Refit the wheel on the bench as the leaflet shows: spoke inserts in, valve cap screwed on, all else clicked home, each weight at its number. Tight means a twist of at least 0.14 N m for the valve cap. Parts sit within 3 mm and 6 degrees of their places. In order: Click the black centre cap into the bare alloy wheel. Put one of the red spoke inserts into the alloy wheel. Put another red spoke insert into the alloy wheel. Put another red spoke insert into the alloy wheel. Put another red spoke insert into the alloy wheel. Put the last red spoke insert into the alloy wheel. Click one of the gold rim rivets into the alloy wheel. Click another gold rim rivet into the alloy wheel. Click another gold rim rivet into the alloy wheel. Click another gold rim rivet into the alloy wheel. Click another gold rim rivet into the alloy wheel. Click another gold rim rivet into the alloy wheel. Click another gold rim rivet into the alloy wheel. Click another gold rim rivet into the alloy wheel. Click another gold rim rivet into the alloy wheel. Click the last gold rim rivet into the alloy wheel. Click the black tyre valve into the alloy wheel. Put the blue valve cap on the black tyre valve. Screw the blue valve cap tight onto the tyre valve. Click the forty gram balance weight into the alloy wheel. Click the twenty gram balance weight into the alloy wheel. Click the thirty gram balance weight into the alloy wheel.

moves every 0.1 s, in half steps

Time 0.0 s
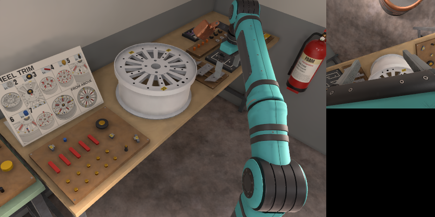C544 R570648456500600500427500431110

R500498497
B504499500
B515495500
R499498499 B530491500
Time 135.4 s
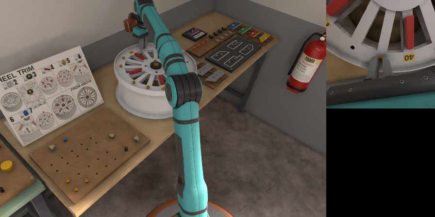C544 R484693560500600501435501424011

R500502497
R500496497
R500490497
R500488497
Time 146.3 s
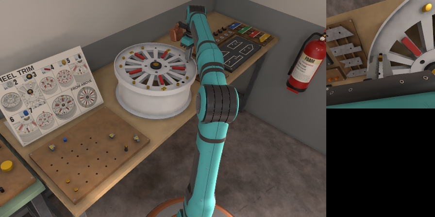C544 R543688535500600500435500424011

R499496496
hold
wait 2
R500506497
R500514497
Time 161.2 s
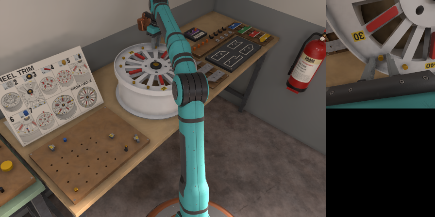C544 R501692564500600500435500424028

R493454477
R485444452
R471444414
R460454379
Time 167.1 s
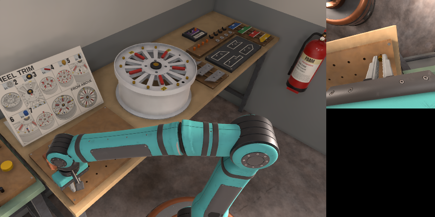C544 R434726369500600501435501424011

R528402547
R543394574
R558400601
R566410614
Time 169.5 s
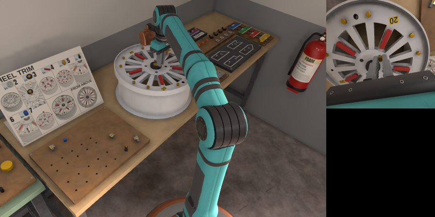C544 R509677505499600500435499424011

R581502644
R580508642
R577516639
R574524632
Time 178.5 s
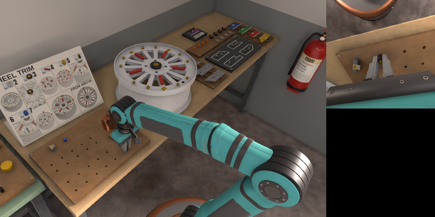C544 R475729417500600500435500424011

R509450508
R518430521
R539410545
R555398567
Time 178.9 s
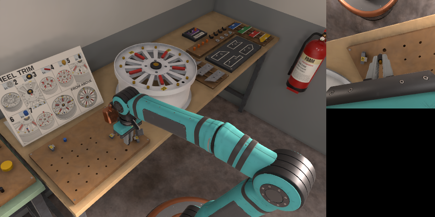C544 R478718421500600500435500424011

R570396585
R578400594
R583406600
R586410603
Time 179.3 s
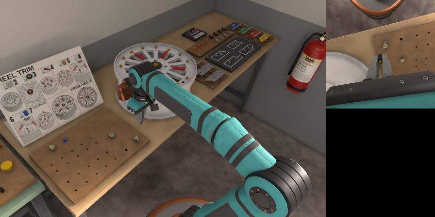C544 R491700437499600500435499424011

R588414606
R590420607
R592426610
R594432612
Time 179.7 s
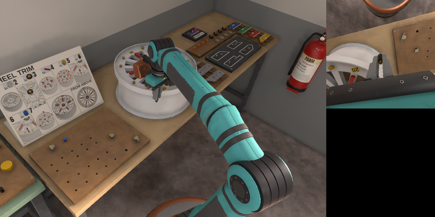C544 R506685456499600500435499424011

R596440615
R599450618
R599468618
R595488613
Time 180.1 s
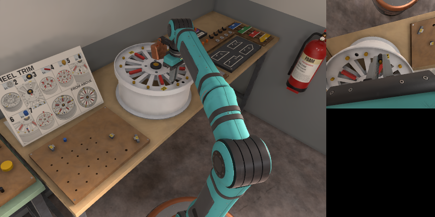C544 R523676477499600500435499424011

R578520594
R560544570
R534554539
R517548517
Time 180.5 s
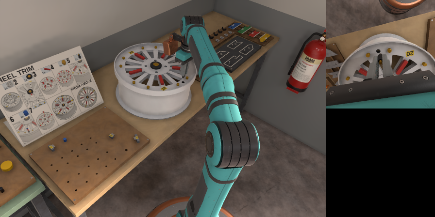C544 R535682491499600500435499424011

R505530503
R502514499502500499500
hold
hold
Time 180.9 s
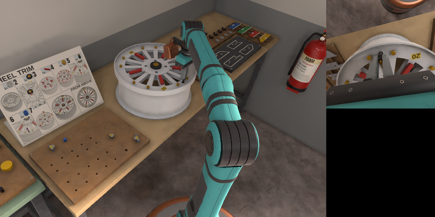C544 R535686492500600500435500424011

hold
hold
hold
R500496497
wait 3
R499506496
R499514496
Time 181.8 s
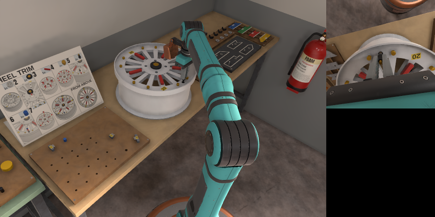C544 R535687492500600500435500424011

R499524496
R500530497
R500532497
R500532497
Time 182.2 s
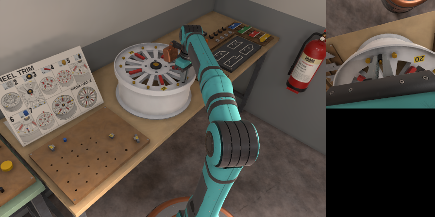C544 R535690492500600501435501424011

R500530497
hold
R500512497
R500504497
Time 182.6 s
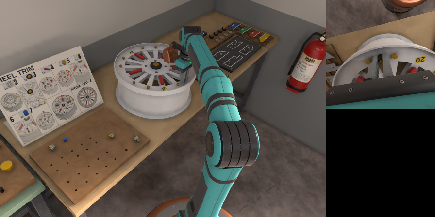C544 R535691492500600501435501424011

R500496497
R500490497
hold
hold
hold
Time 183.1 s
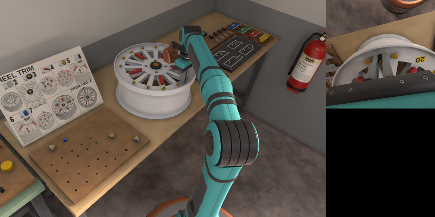C544 R535691492500600500435500424011

R499492496500500500517
R499494496
hold
R500494497
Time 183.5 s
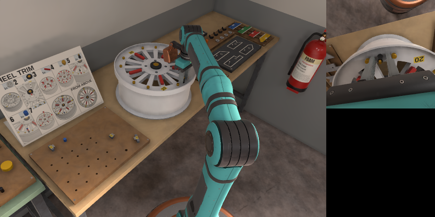C544 R535691492500600500435500424028

R502482499
R497466497
R481454487500496500500
R457450474500490500500
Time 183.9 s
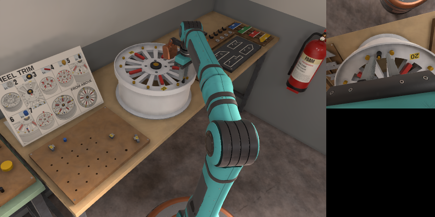C544 R533685491500600500436500424028

R421456457500480500500
R392470441500474500500
R371484430500470500500
R364494424500468500500
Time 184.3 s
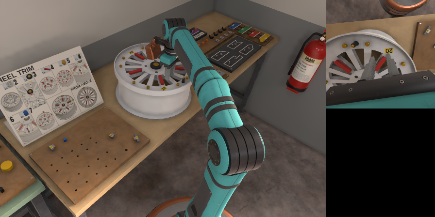C544 R514680481501600500449501414028

R362504424501468502500
R363510423499468503500
R362514425499468503500
R362518425499466503500
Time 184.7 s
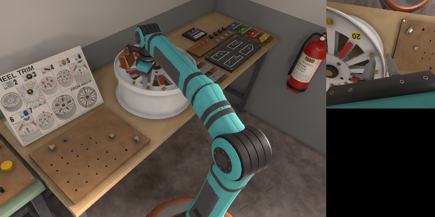C544 R489682468501600501467501406028

R363524426499466503500
R363526426499468503500
R363530426499468502500
R364534426498468502500
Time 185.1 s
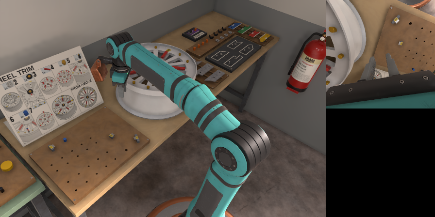C544 R465687455501600501487501401028

R365538426500468502500
R366542427500468502500
R368546427498470502500
R370552431498470502500
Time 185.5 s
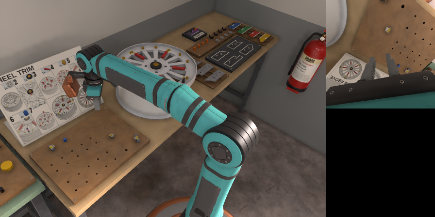C544 R441695442500600501506501400028

R373558430498470502500
R375566433500470502500
R383574438500472502500
R394582444500474502500
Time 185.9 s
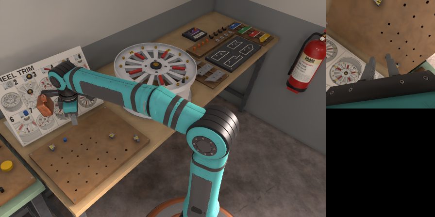C544 R419707431500600501524501403028

R418584456498480501500
R441582467498486501500
R466568481499492502500
R482554490
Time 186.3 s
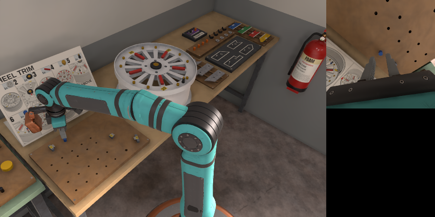C544 R409721426500600500532500405028

R495530496
hold
hold
hold
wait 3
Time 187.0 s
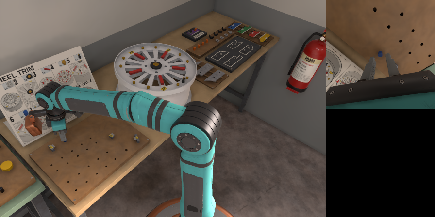C544 R408724425500600500533500405028

R504498501
hold
hold
hold
R504512501
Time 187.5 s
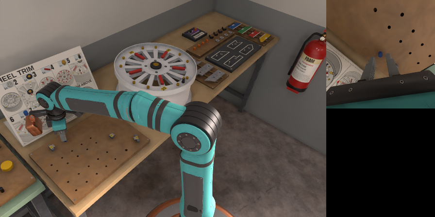C544 R408724425500600500533500405028

R504524501
R504530501
R502524501
hold
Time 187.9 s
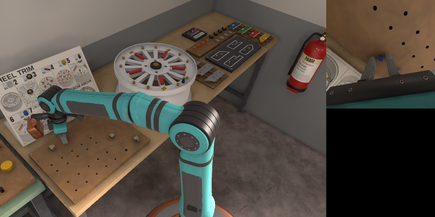C544 R408729426500600500533500405028

R502504501500500500472
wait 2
R503498499
R503496499
R503490499
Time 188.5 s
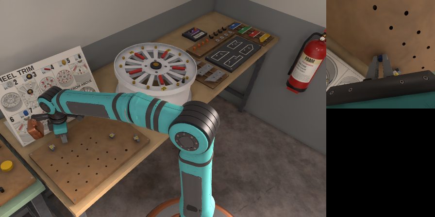C544 R408730426500600500533500405012

R504478501500498500500
R516458508500496500500
R535440516500492500500
R565424532500486500500
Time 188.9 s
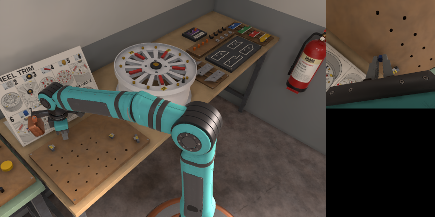C544 R411724427500600500535500406012

R591416547500480500500
R611416557500474500500
R619420562500472500500
R625426564501470498500
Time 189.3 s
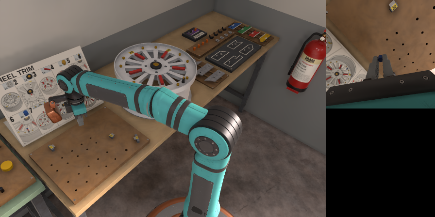C544 R428710436499600500548500412012

R628430566501470498500
R629434565501470498500
R631436568501470498500
R632440567501470498500
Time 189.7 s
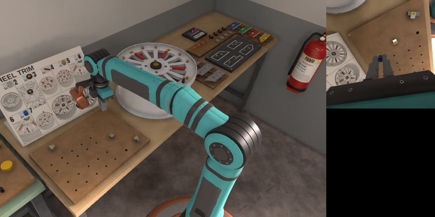C544 R451698448499600499564500423012

R633442569501468498500
R633446568503468497500
R634448567501468496500
R633450569502470496500
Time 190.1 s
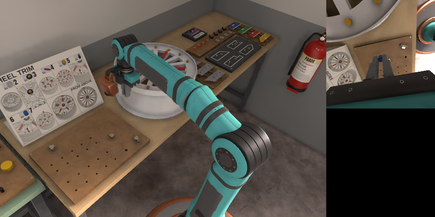C544 R474688460499600500578501437012

R635452569500470497500
R635454570502468499500
R637458570502468499500
R639464571502468496500
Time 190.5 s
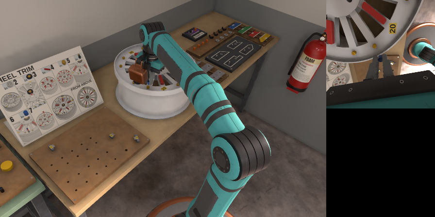C544 R498680473498600500589501454012

R638470570501468497500
R635478570501468497500
R630488567501470497500
R615506558501474496500
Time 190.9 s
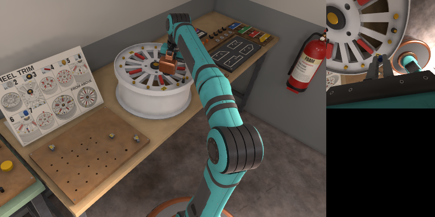C544 R522676485498600499596502472012

R592520546501478496500
R561530530501486498500
R534532515502492498500
R515522505
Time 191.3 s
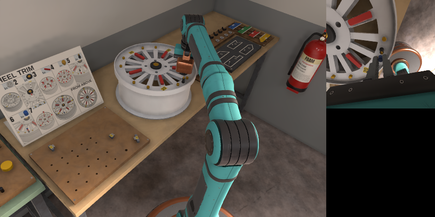C544 R535680492499600500598501482012

hold
R502502498
hold
hold
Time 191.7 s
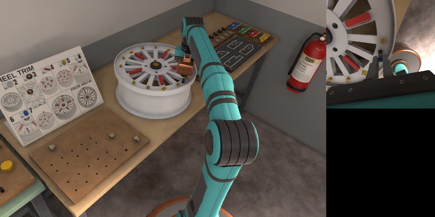C544 R535682492500600500599500483012

R500498498
hold
R499498496
R497498496
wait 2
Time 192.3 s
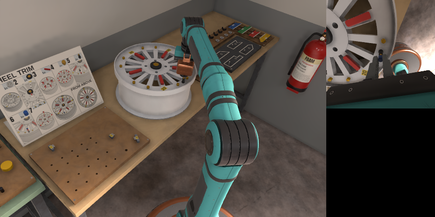C544 R535682492500600500599500483012

hold
hold
R499504496
R501512496
R501516496
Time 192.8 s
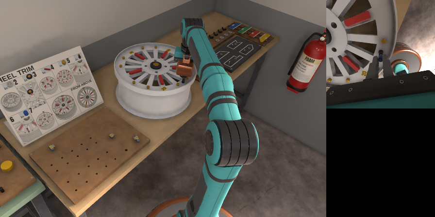C544 R535684492500600500599500483012

R501514496
R499510496
hold
R500504498
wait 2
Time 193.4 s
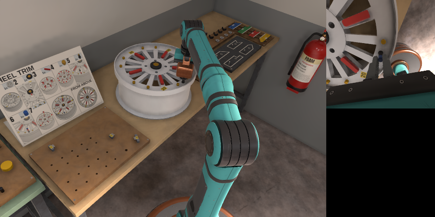C544 R535685492500600500599500483012

R500502498500544502500
R500502498500590502500
R500502498500622502500
R499502498500630500500
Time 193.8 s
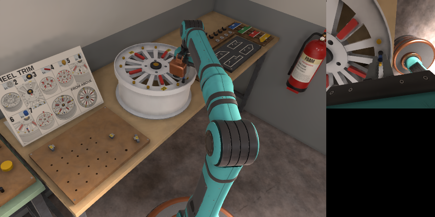C544 R535685492500600500582500443012

R499502498500632500500
R500502497501632501500
R499502497502632501500
R501502498501632503500
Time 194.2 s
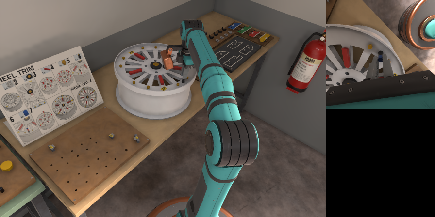C544 R535685492500600500515500401012

R500502498500632502500
R500502498500632502500
R499502496500632500500
R500502496502632499500
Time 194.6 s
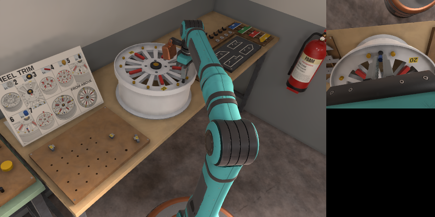C544 R535685492500600500438500421012

R499502496500632500500
R500502497502632501500
R499502497500632500500
R499502498500632500500
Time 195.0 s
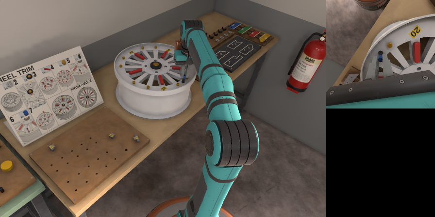C544 R535685492500600500400500491012

R498502496500632500500
R500502496500632500500
R499502496500630500500
R498502497500630500500
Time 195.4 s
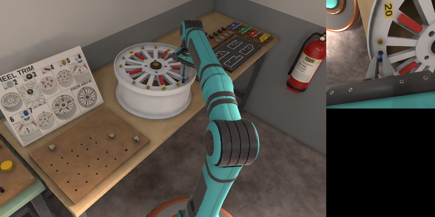C544 R535685492500600500425500567012

R499502496500632500500
R500502497500632500500
R499500497499632502500
R499500498500632502500
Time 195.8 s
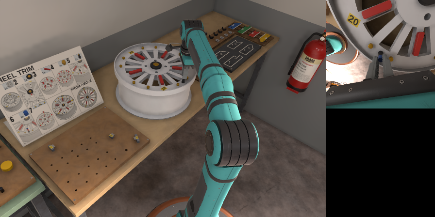C544 R535685492501600500497500600012

R498500498500632502500
R500498498500632500500
R499498498501632502500
R499498498501624502500
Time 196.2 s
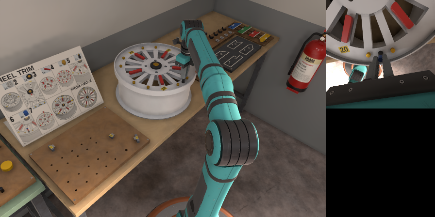C544 R535685492500600500571500570012

R500498497501586501500
R499498497500542500500
hold
hold
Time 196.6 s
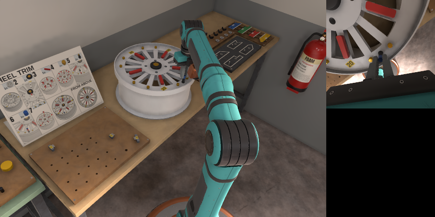C544 R535685492500600500592500539012

hold
R499498497500456500510
R499498497500410500500
R499498497500378500500
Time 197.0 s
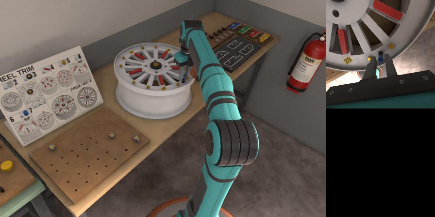C544 R535685492500600499580500559022

R500496497500372500500
R500496497500370500500
R501496497500370500500
R501498496500370500500
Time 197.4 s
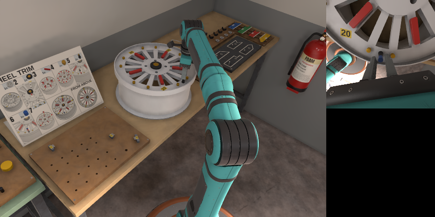C544 R535685492500600499513501599022

R500498496502370500500
R500498496502370500500
R501496498502368501500
R501498498500370500500
